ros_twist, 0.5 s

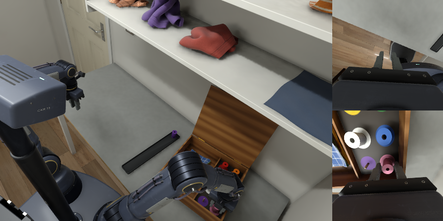R 341 -502 871, -1 0 -100, -13 -99 0, 39. L 361 317 1042, 0 0 -100, 0 -100 0, 23. Base. Camera -142 -393 1835, 65 28 -70, 48 -87 10

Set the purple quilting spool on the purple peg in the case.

right_twist: {linear: {x: 0.003, y: 0.003, z: 0.061}, angular: {x: 0.00, y: 0.00, z: 0.00}}
right_gripper: {position: 0.039}
left_twist: {linear: {x: 0.000, y: 0.000, z: 0.000}, angular: {x: 0.00, y: 0.00, z: 0.00}}
left_gripper: {position: 0.023}
cmd_vel: {linear: {x: 0.000, y: 0.000}, angular: {z: 0.000}}
